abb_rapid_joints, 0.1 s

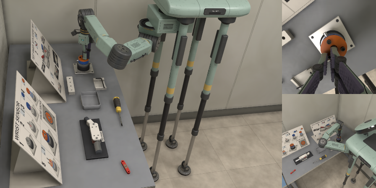R joints -54 99 73 130 72 97 -45, 565 -74 100, 0 0 -100, -55 -83 0, 5. Torso joints 587. Base. Camera 815 1570 1075, -28 -76 -59, -96 27 11
MoveAbsJ [-54.2,99.0,73.0,130.1,72.1,97.0,-44.7], vmax, fine, tool0;
g_MoveTo 5.4;
Set_torso [587.3];
Set_base [0.0,0.0,0.0];

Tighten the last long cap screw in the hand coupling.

MoveAbsJ [-53.9,98.8,73.0,130.0,72.4,97.3,-14.2], vmax, fine, tool0;
g_MoveTo 7.0;
Set_base [-0.1,0.1,0.0];
